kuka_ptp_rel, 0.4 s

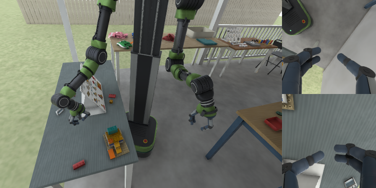R joints 17 19 51 16 -104 24, 481 -312 109, 4 -2 -100, 75 -66 4, 19, tips 0 -18 128, 12 18 130, -12 18 130. L joints 20 -2 112 -22 -76 -146, 460 402 313, 0 0 -100, 57 82 0, 38, tips 0 28 146, 12 -26 146, -12 -27 147. Torso joints 829. Base. Camera 968 157 879, -75 -12 -65, -22 97 8

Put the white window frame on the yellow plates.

R: PTP_REL {A1 3.78, A2 3.98, A3 -7.78, A4 -19.71, A5 3.51, A6 -29.26}
R: GRIP(17.5)
R: SET_thumb({thumb_x 0.0, thumb_y -7.0, thumb_z 4.8})
R: SET_index({index_x 0.0, index_y 3.8, index_z 2.8})
R: SET_middle({middle_x 0.0, middle_y 4.4, middle_z 2.8})
L: GRIP(37.0)
